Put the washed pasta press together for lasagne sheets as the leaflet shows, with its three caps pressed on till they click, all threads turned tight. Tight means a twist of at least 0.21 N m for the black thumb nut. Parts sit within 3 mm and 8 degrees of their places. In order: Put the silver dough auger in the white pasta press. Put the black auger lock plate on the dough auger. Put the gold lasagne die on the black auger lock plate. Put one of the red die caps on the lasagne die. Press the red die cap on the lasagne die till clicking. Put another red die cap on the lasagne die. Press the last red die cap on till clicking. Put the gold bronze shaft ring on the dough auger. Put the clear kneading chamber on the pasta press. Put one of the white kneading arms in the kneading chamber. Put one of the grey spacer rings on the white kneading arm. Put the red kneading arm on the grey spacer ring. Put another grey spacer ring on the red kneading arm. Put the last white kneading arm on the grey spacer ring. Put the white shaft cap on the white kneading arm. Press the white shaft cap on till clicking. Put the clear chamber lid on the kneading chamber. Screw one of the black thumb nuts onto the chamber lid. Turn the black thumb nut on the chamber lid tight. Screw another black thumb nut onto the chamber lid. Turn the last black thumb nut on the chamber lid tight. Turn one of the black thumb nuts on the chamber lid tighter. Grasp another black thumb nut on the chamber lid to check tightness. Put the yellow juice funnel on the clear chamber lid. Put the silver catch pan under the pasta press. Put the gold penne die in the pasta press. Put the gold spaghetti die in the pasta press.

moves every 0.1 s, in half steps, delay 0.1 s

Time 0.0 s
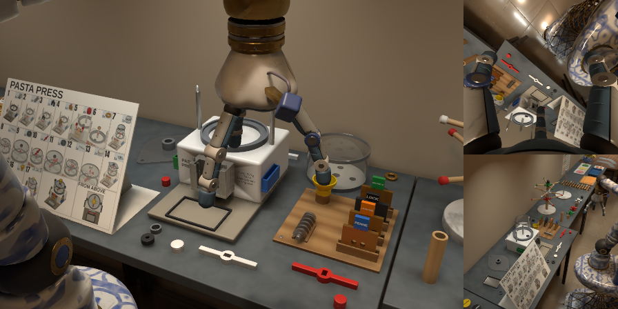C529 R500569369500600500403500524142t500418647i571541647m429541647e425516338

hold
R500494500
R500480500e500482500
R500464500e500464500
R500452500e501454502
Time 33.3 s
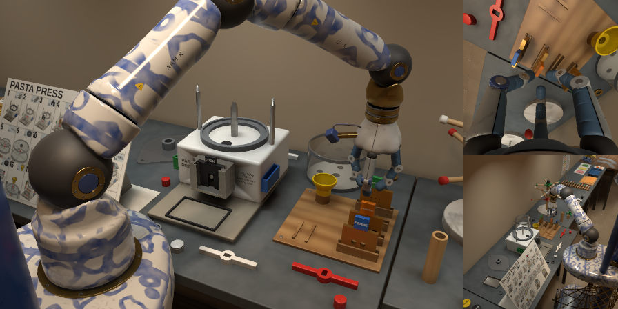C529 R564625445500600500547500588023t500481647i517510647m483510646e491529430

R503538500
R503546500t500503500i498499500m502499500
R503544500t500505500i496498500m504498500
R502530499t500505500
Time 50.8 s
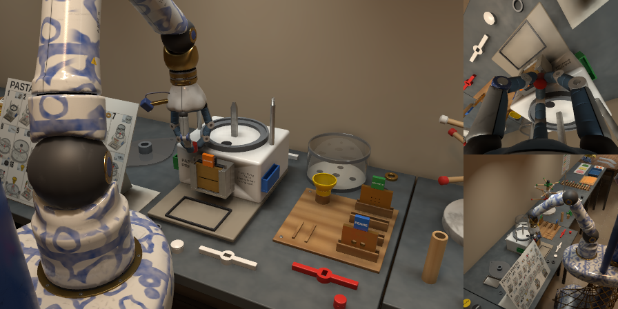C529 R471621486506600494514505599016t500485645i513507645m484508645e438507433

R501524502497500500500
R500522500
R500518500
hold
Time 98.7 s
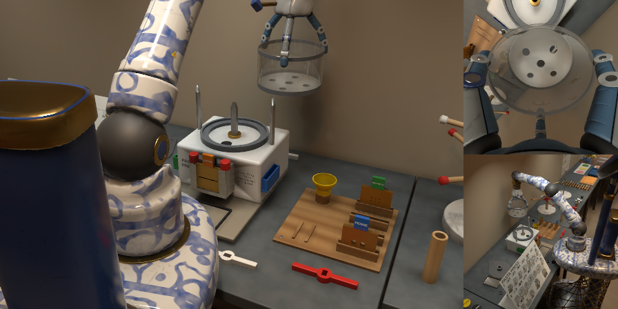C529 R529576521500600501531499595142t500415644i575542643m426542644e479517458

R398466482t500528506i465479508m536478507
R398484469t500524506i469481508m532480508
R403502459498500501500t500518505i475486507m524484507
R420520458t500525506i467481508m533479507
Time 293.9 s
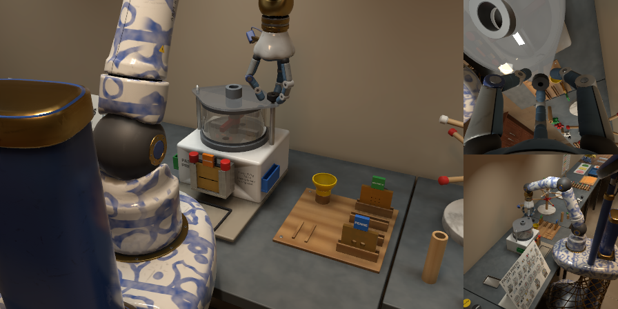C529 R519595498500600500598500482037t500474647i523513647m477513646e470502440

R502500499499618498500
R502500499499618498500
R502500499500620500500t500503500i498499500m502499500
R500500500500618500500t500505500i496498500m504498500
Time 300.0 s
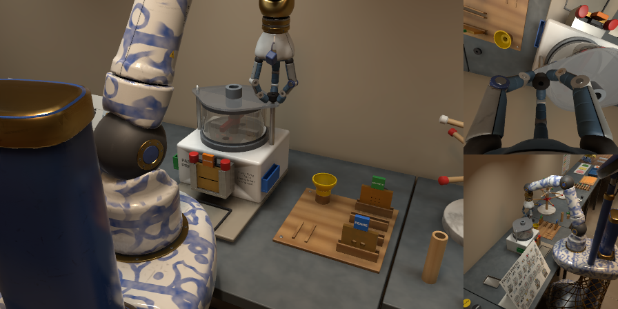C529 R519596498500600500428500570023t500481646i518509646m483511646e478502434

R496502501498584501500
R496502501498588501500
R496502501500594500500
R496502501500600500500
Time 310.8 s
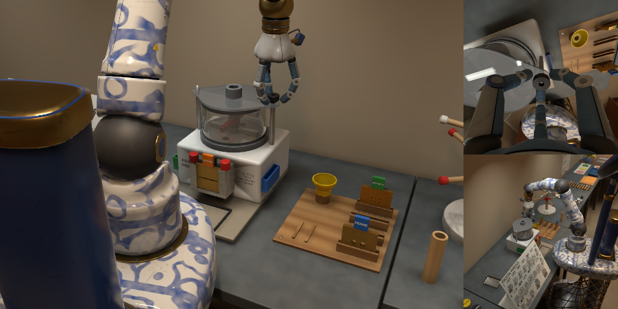C529 R519596498500600499536499407034t500475647i522513647m479512647e467503443

R500498500501386502500
R500498500501386502500
R500500500500386500500
R500500500502386499500
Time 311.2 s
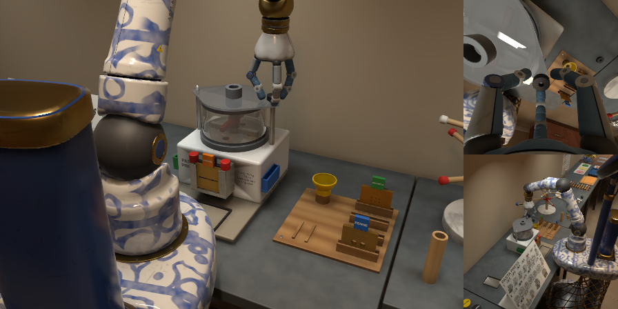C529 R519596498500600500593500464037t500474647i523514647m477513647e470503441

R500500500500386500500
R499500498501386502500
R499500498501386502500
R499498498501384502500
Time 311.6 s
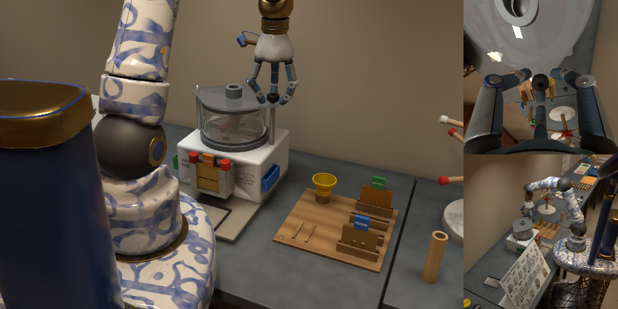C529 R518596498500600500590500544037t500474647i523514647m477513647e472502439

R500498500500386500500
R500500500500388500500
R500500500500386500500
R500500497500386500500
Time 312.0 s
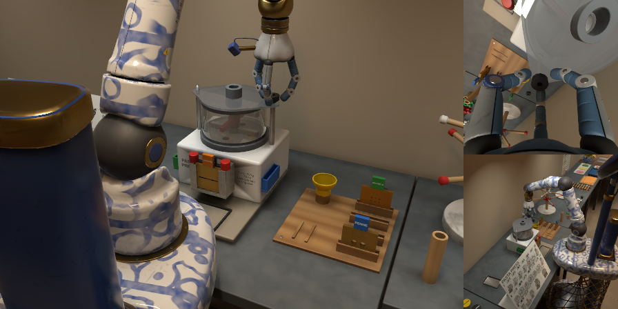C529 R518596498500600500528500596037t500474647i523514647m477513647e474502437

R500500500501386502500
R500500500501386502500
R502500499500388500500
R502500499502386499500
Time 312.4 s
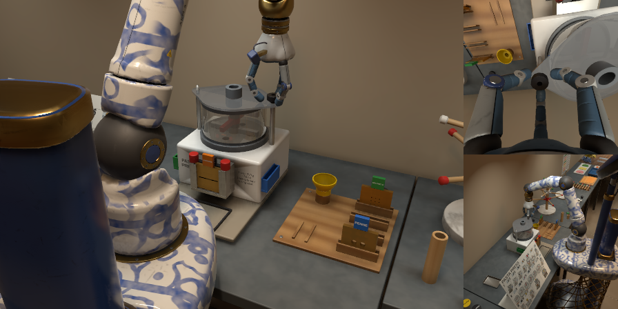C529 R518596498500600500448500586037t500474647i523514647m477513647e477502435

R500498500500384500500
R500498500500384500500e519502488
R500500500500386500500
R502500499501386502500
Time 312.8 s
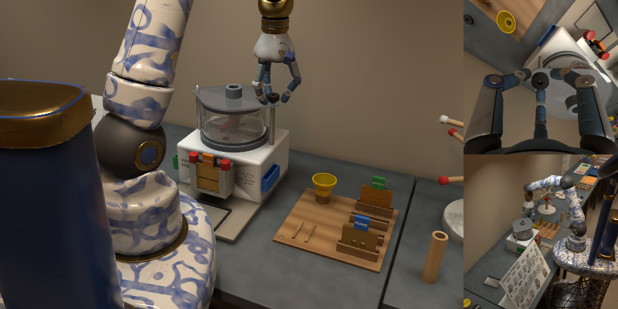C529 R518596498500600500402500519037t500474647i523514647m477513647e479503433

R500500500501386502500t500503500i498498500m503498500
R501500502500386500500t500505500i496497500m505497500
R501500502500392500500t500505500i496497500
R502500499500432500500t500505500i495497500m505497500
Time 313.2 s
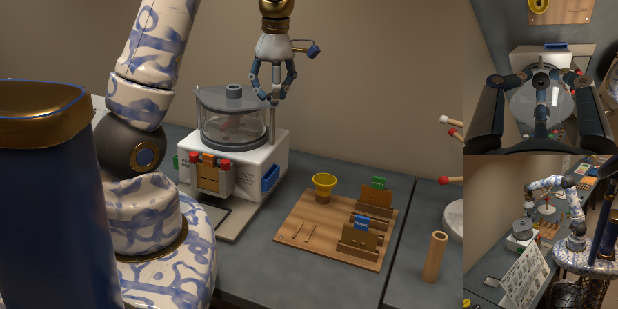C529 R519596498500600499425500434029t500478647i520511647m481511647e484503431

Rt500505500i495497500m505497500
Rt500501500i495497500m501500500
R500500500500508500500t500504498i495497498m506497497
R500500500500546500500t500509496i490494495m512494494
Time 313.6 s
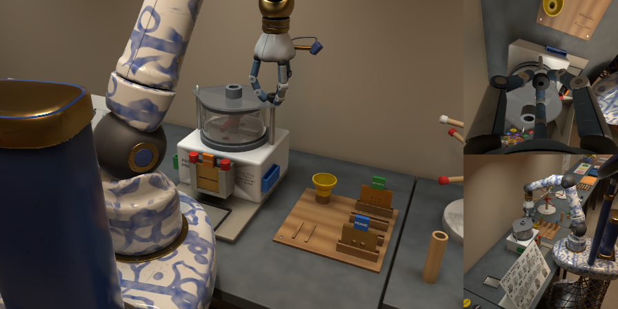C529 R519596498500600499432500427025t500479647i518510648m482510647e484503431

R498500501500588500500i491495494
R497500500500610500500t500509496i489495494
R499500498500616500500t500510496i487495494m511492494
R497498500500614500500t500511495i486495493m512491493
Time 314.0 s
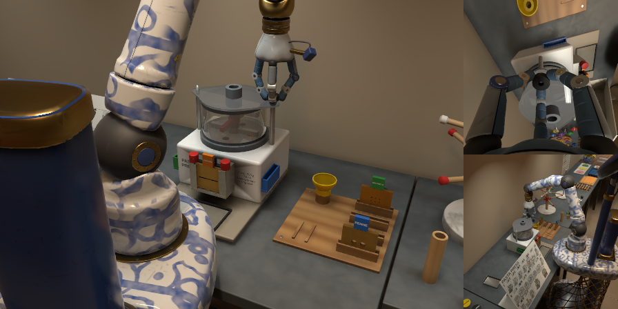C529 R519597498500600500401500489024t500480647i518508646m483510647e481503432

R497498500500614500500i485495493m513491493
R497500500500616500500
R497498500499614498500
R496498501498614501500m513491493
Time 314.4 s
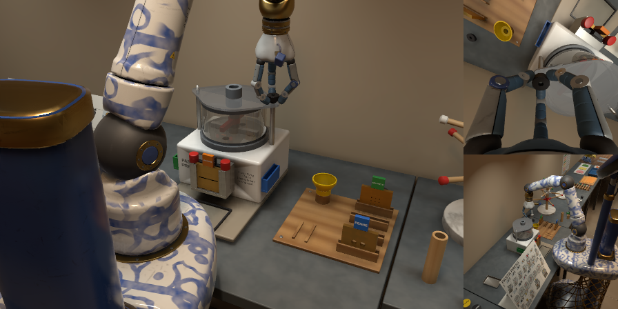C529 R519597498500600500419500559023t500480647i517508646m483510647e479502433

R497498502498614501500
R497498502500614500500
R497500502500616500500
R498498501500616500500
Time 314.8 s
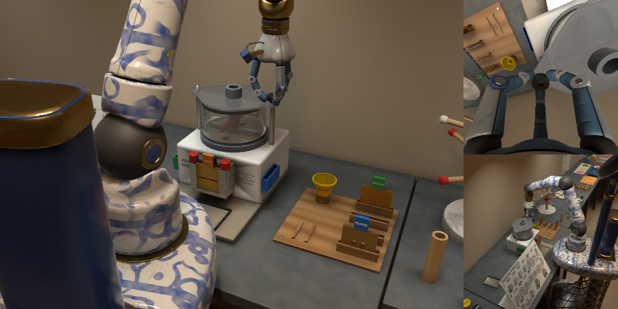C529 R518597498500600500488500599023t500480647i517508646m483509647e476502435

R498498501498614501500
R498500501500614500500
R500500503500614500500i487496494
R500498503500614500500
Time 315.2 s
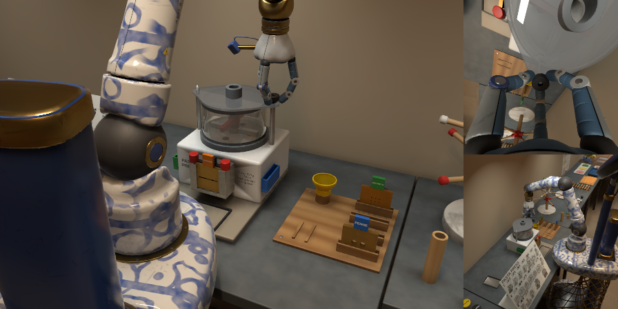C529 R518597498500600500573500569023t500480646i516509646m482509647e473502437

R500498503500614500500
R500500503500614500500
R500500503500616500500
R501498502500616500500
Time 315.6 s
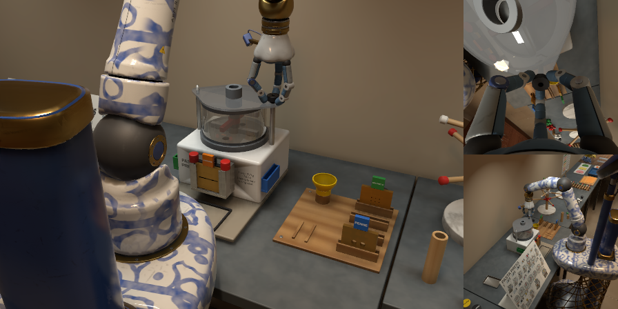C529 R518597498500600500600500493023t500481646i516510646m482509647e471503439

R501500502500616500500
R500500500500616500500
R500500500497614500500
R500500500497614500500
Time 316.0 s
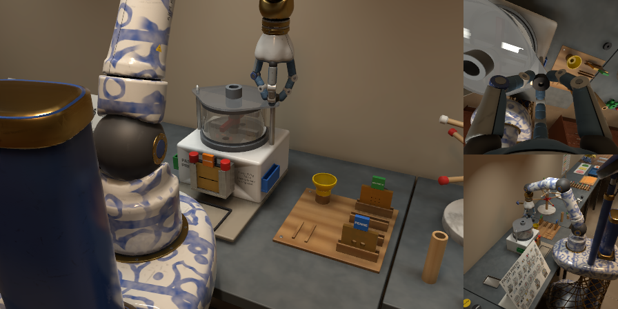C529 R519597498500600500562500421023t500481646i517510646m482510647e468503442

R500500500500614500500
R500500500500614500500
R500500500500608500500
R500500500499568498500
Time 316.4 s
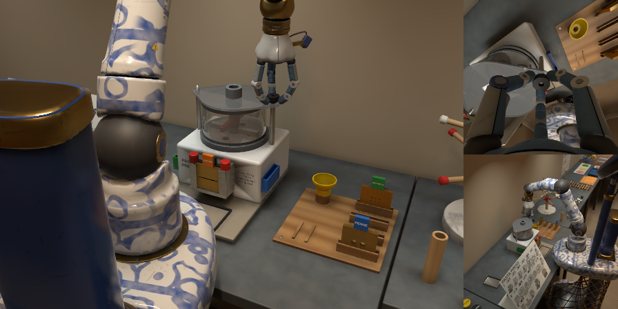C529 R519597498500600500494500400023t500481646i517510646m482510647e466504443

R499498498499526498500i486494493m514490492
Rt500508496i488495494m512491493
Rt500507497i490496496m510492495
Rt500505498i493497497m507494496
R500500500t500502499i497499499m503498499
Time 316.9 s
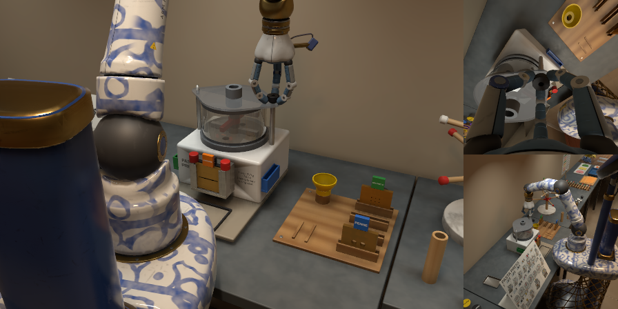C529 R519597498500600500474500403025t500480646i518510647m482510647e465504444

Rt500500499i500501500m500501500
Rt500499500i501501500m499501500
R500500500500492500500t500499500i501501500m498501500
R500500500501454502500t500498500i502501500m498501500
R500500500501412502500t500495500i504503500m496502500
R500498500500390500500
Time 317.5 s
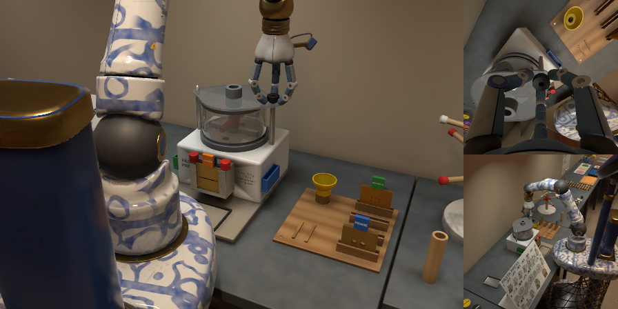C529 R519597498500600500487500401029t500478646i519511647m480511647e466504444

R498498501502386499500m497502500
R498498501503386500500m499501500
R500500500501386502500
R500500500500384500500
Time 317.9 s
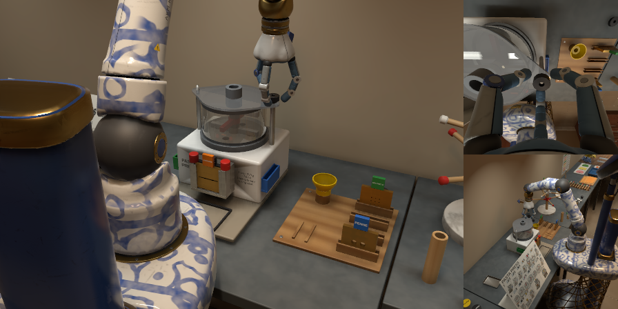C529 R518597498500600500562500422037t500474646i523513647m477513647e468503441

R500500500500386500500
R499500498500386500500
R500500500500386500500
R500498500501386502500
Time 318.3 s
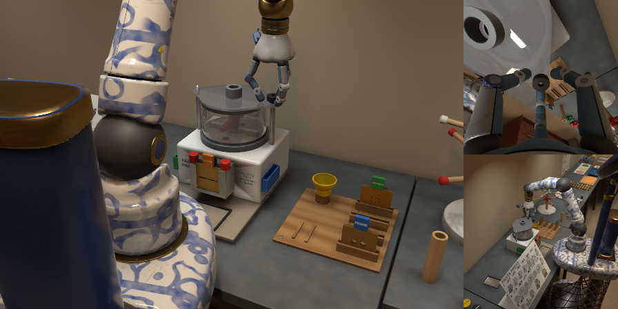C529 R518597498500600500600500505037t500474646i523513647m477513647e471503439

R499498498501386502500i500499500
R499500498501386502500
R498500501500386500500
R500500500500386500500
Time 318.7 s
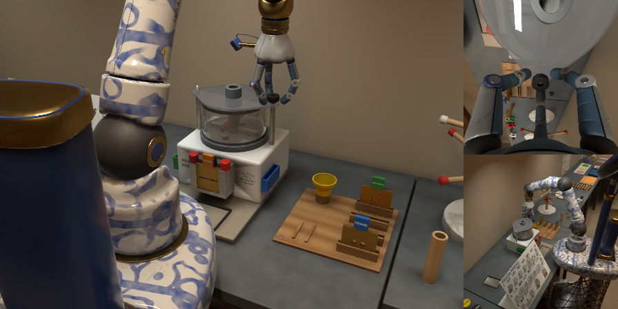C529 R518597498500600500564500577037t500474646i523513647m477513647e474502437

R499500498500386500500
R500498497500386500500
R502498499501386502500
R502500499501386502500
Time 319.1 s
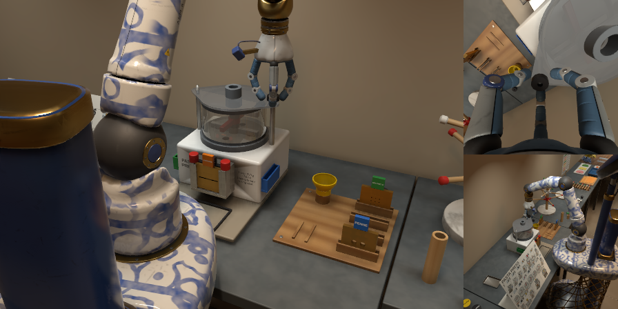C529 R518597498500600500497500600037t500474646i523513647m477513647e475502436

R500500500500384500500
R500500500500384500500
R500500500500388500500
R502500499501386502500e519502488
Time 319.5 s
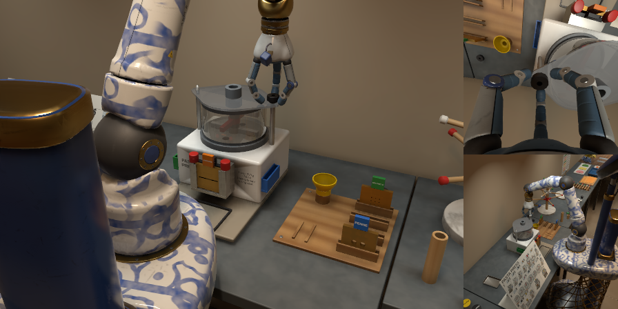C529 R518597498500600500418500557037t500474646i523513647m477513647e478503434

R502500499501386502500
R503498500503386500500
R501500502502386499500t500502500i497499500m503498500
R500500500500386500500t500505500i495497500m505497500
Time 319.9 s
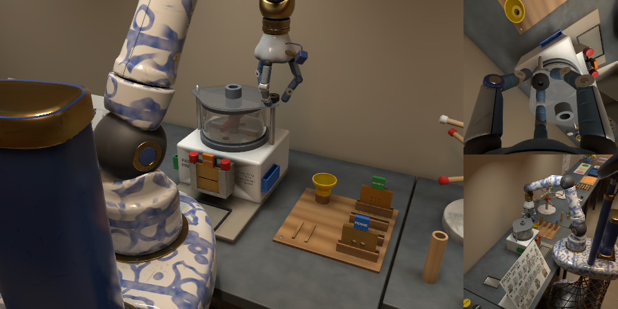C529 R519596498500600500402500478037t500474646i523513647m477513647e482503432

R500500500500392500500m505497500
R500500500500432500500t500505500i495497500m505497500
R500500500500474500500t500505500i495497500m501500500
Rt500502500i500500499
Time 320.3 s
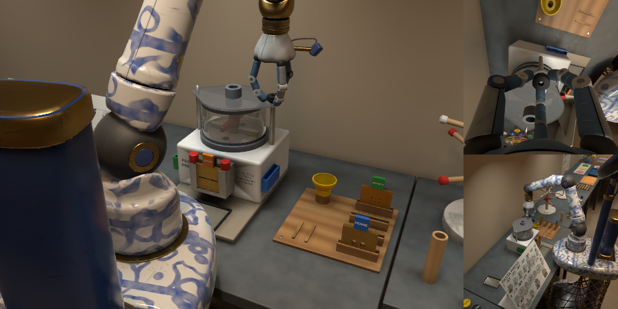C529 R519597498500600500433500426026t500479647i518511647m481510647e484503431

R500500500500508500500t500503498i494496497m508497497
R500500500500548500500t500506496i490493494m513494494
R499500498500588500500t500507497
R499498498500610500500i488494495m511494495
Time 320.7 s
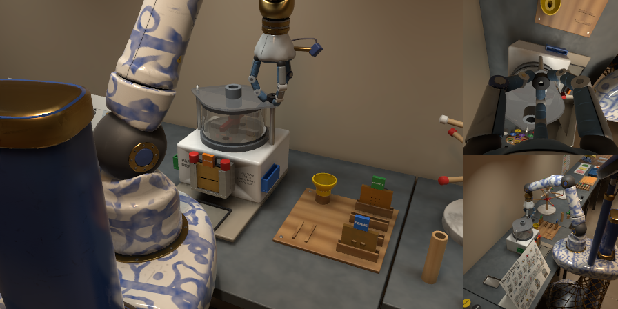C529 R519597498500600500418500442024t500480646i518509646m483510647e483503432

R499498498500614500500t500508497i487495494m512493494
R499498498500614500500t500510496i485494494m513492494
R499498498499614498500i485494493m513492493
R497498500497614500500
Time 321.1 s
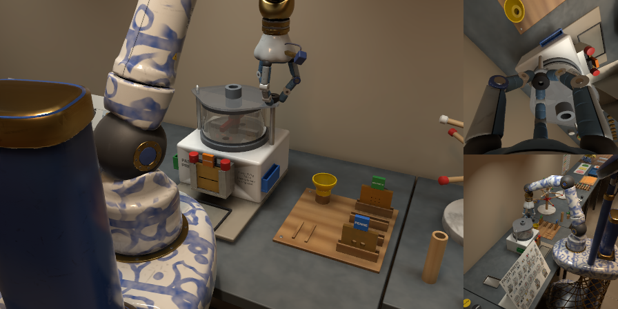C529 R519597498500600500402500521023t500480646i517509646m483509647e479503433

R497498500498614501500m514493493
R497500500500614500500
R497498500500614500500
R497498500500616500500
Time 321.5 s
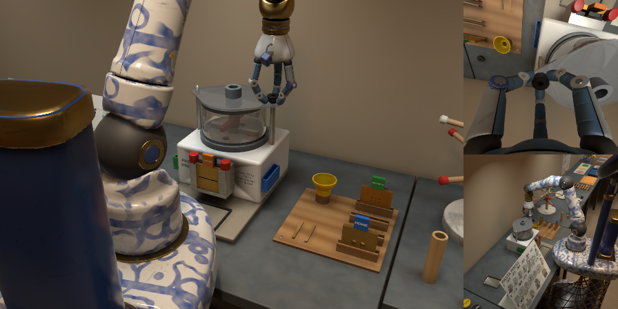C529 R519597498500600500449500586023t500480646i517509646m482508647e477502435

R498500501500616500500
R497498502500614500500
R497498502498614501500
R497500502498614501500
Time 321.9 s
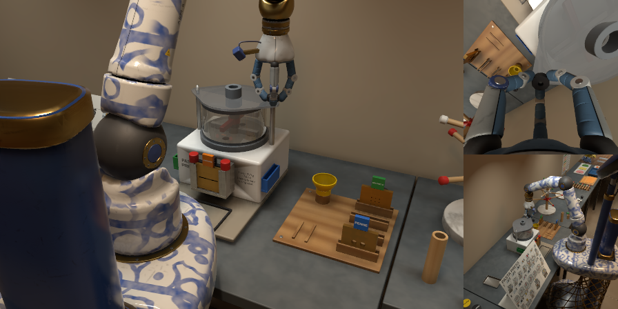C529 R519597498500600500519500598023t500480646i517509646m482509647e475502436

R497500502500614500500
R497498502500614500500
R497498502500614500500
R500500503500614500500
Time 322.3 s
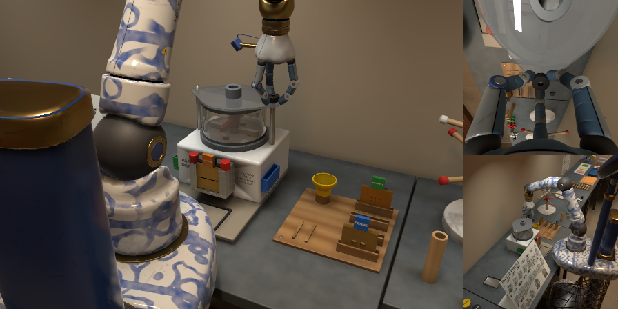C529 R519597498500600500590500543023t500481646i517510646m482509647e472502439

R500500503500614500500
R500500503499614498500
R500500503499614498500
R500500503500614500500
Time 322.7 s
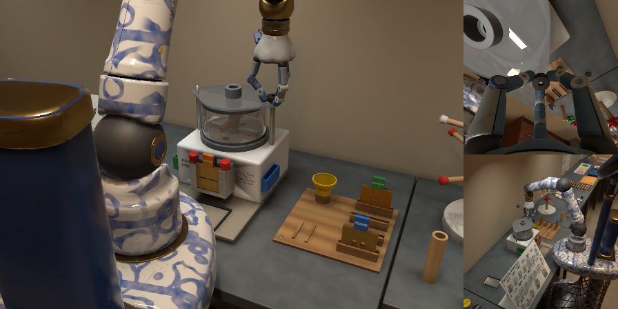C529 R519597498500600500596500472023t500481646i517510646m482509647e470503440

R500500503500614500500
R501500502500614500500
R501500502500616500500
R501500502500616500500
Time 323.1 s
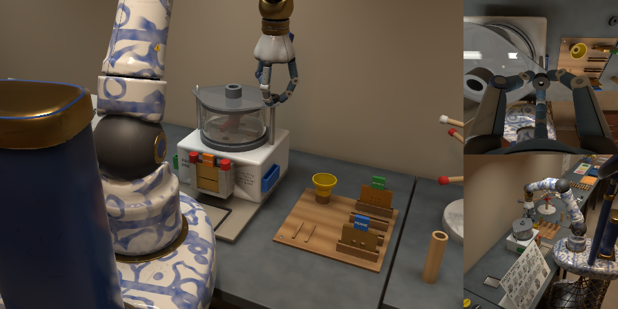C529 R519597498500600500535500406023t500481646i517510646m483510646e467503443

R501500502499608498500
R501500502499568498500
R501500502500526500500
hold
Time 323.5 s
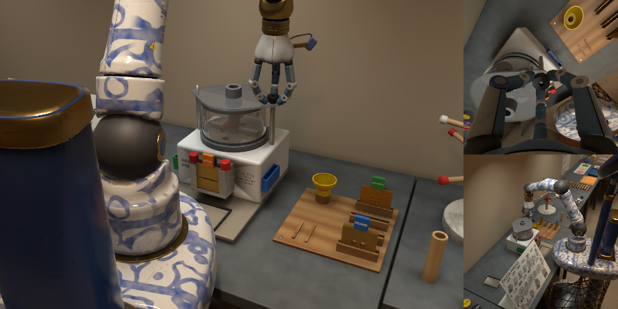C529 R519597498500600500475500403023t500481646i517510647m483510646e465504445

hold
Rt500505498i492496497m507495497
Rt500499500i499500500m501500500
Ri501500500m499500500
R500500500500492500500t500498500i501501500m499501500
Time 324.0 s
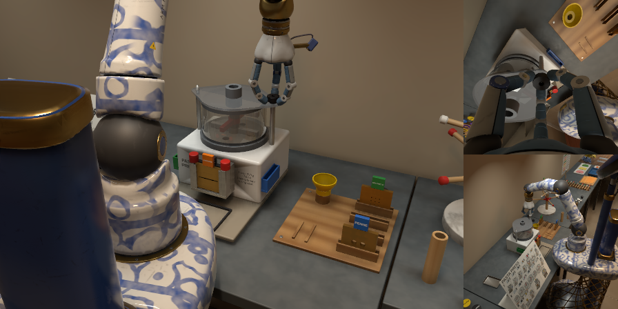C529 R519597498500600500474500403026t500480646i519511647m482511647e465504445

R500500500500454500500t500498500i501501500m498501500
R500500500500412500500t500497500i502501500m498501500
R500500500500388500500t500496500i504502499m496503499
R500500500500384500500t500496500
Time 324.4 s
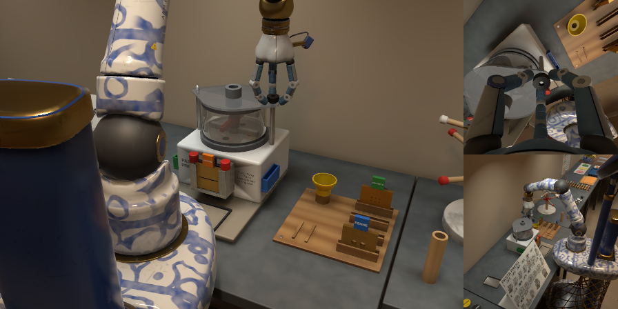C529 R519597498500600500516500401031t500477646i520512647m480512647e467503443

R500500500503386500500m497502500
R500500500501384502500i501500500m499500500
R500500500500384500500
R500500500500384500500
